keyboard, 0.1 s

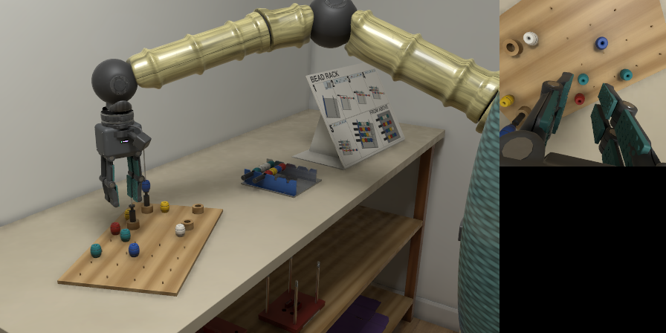R -259 423 1047, 0 100 0, -82 0 -57, 36. Base. Camera 541, 0 33 94, 100 -1 0

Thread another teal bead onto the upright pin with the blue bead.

> a1 f6
